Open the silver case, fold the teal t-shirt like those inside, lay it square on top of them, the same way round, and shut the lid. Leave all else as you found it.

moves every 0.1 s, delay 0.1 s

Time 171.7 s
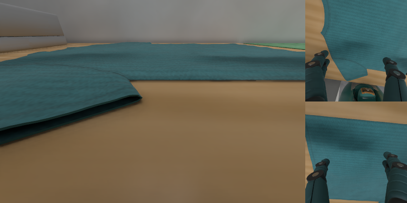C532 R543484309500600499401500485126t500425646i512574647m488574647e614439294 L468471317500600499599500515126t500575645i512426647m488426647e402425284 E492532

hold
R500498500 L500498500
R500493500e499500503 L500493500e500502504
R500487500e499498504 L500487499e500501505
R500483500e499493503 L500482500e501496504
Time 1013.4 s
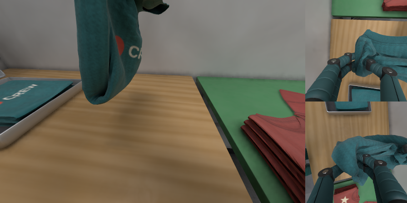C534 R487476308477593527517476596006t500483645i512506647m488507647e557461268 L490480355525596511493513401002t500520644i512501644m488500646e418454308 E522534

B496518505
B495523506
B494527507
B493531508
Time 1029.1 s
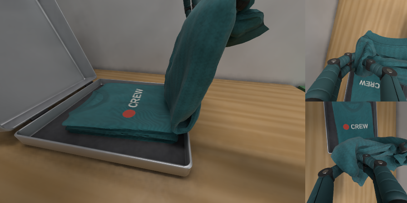C534 R528497307473592527518477596006t500483646i512506647m488506647e603480267 L531500352536592515496517402002t500520644i512501644m488500646e456461295 E508534

R487502502 L488502502499500501500
R486503502 L486503502
R485504502 L485504502499501501500
R484503502 L484504502499501502500
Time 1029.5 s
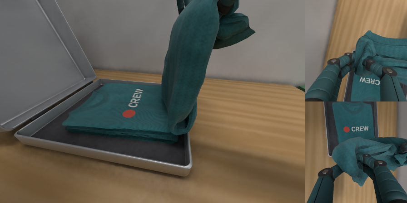C534 R521498307473592527518477596006t500483646i512506647m488506647e599480269 L525501353534593513495516401002t500520644i512501644m488500646e452462296 E508534

R483504502 L484505502
R482506501 L483506502499500501500
R482506502 L482506503498500501500
R482506502501499501500 L482506503498501502500
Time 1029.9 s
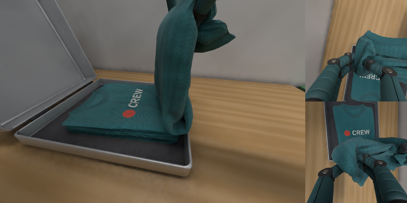C534 R514500308473592527518477596006t500483646i512506647m488506647e593481273 L517504354533594511495514401002t500520644i512501644m488500646e446464296 E508534

R482507502 L482507502499501502500
R482509502 L483508502499500502500
R482509502 L483509502
R482509502501501501500 L484509502499500501500
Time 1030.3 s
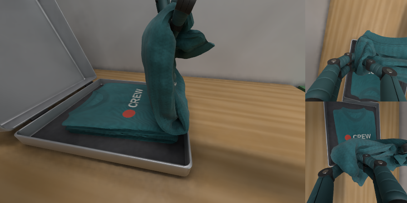C534 R507504309473592528517476596006t500483646i512506647m488506647e587483275 L511507355531595510494512401002t500520644i512501644m488500646e441466297 E508534

R483510501 L484510502499501502500
R484511501 L485510502
R486511501 L486510502500500502500
R487510502 L486510502
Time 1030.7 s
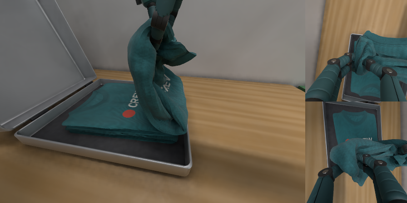C534 R499509310472592528518476595006t500483646i512506647m488506647e582485276 L504512356528596509493511401002t500520644i512501644m488500646e437468297 E508534

R487510501501500501500 L488510501499500501500
R488510501 L489509501
R490508501 L491507501499500501500
R492507501 L493507501
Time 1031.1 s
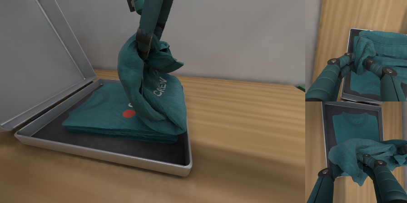C534 R494513310472591529518475595006t500483645i512506647m488506647e578487277 L499515356527596508493510401002t500520644i512501644m488500646e434470297 E508534

hold
hold
R500499500 L500499500
hold
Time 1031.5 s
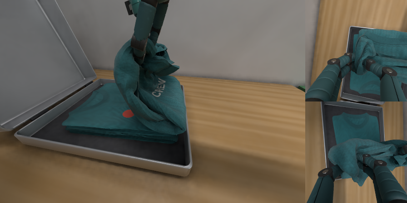C534 R494513310471591529519475595006t500483645i512506647m488506647e578488277 L498516356527596508493510401002t500520644i512501644m488500646e433470297 E508534

hold
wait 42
R496502501 L496502501500500501500
R492505501 L493505501
R489506502 L490506502499501501500
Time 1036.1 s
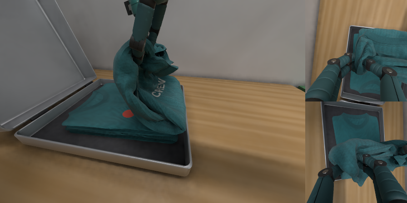C534 R491515310471591529518475595006t500483645i512506647m488506647e576488277 L497518356526596507492510401002t500520644i512501644m488500646e432470296 E508534

R489507502 L489506502499501501500
R487508502 L487507503499500502500
R486509502501500501500 L487509502
R485509503 L486509502499500502500
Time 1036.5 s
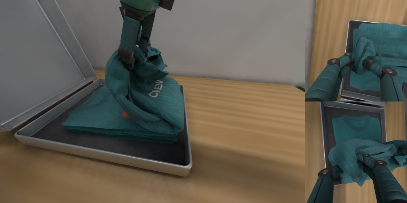C534 R486518311471591530519475595006t500483645i512506647m488506647e572490278 L491521357524597506492508401002t500520644i512501644m488500646e430472296 E508534

R484510502 L485509502499501502500
R483510503 L484509503499501502500
R483510503501500501500 L483510503499500502500
R483511502 L483510503499500503500
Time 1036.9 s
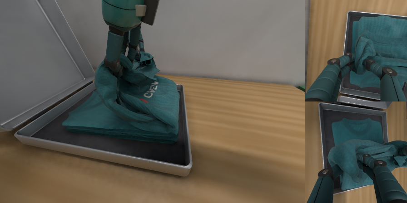C534 R479522313470591530519474595005t500483645i512506647m488506647e566492278 L485524358522598504491507401002t500520644i512501644m488500646e428473296 E508534

R483512502 L484511502
R482511502 L484511502499501502500
R482511502 L483511503499501502500
R483512502 L483510503499500502500
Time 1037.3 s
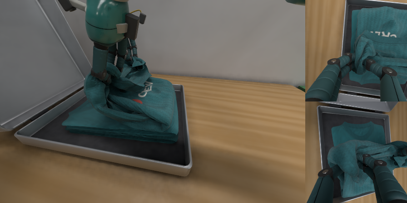C534 R472527313470591530519474595005t500483645i512506647m488506647e559494278 L478529359519598503490505401002t500520644i512501644m488500646e426475295 E508534

R483512502 L484510502498500502500
R483511501 L485510502498500502500
R484511502 L486510502499500502500
R485510502 L485510502499500502500
